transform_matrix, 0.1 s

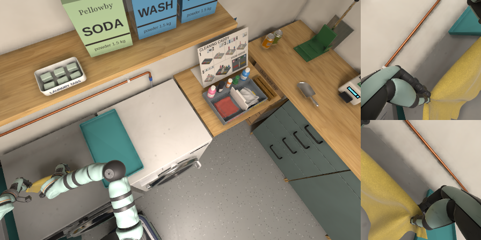R 565 -100 152, 1 -3 -100, 97 -25 2, 0, tips 13 32 105, 19 41 105, 3 41 105. L 610 73 168, 2 -1 -100, -97 25 -2, 0, tips 12 -35 105, 19 -40 105, 3 -40 105. Base. Camera 116 -453 1234, 28 -27 -92, -60 -80 4
right matrix: 0.249 0.968 0.013 0.565 0.968 -0.248 -0.031 -0.100 -0.026 0.021 -0.999 0.152; gripper: 0.000; thumb: 0.013 0.032 0.105; index: 0.019 0.041 0.105; middle: 0.003 0.041 0.105
left matrix: -0.250 -0.968 0.022 0.610 -0.968 0.250 -0.009 0.073 0.003 -0.024 -1.000 0.168; gripper: 0.000; thumb: 0.012 -0.035 0.105; index: 0.019 -0.040 0.105; middle: 0.003 -0.040 0.105
base: 0.000 0.000 0.000

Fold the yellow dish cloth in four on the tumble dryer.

right matrix: 0.232 0.973 0.006 0.547 0.972 -0.231 -0.049 -0.099 -0.046 0.017 -0.999 0.152; thumb: 0.014 0.045 0.101; index: 0.017 0.033 0.101; middle: 0.003 0.038 0.103
left matrix: -0.233 -0.972 0.022 0.589 -0.972 0.233 -0.009 0.075 0.004 -0.023 -1.000 0.169; thumb: 0.013 -0.046 0.101; index: 0.017 -0.033 0.102; middle: 0.003 -0.036 0.103
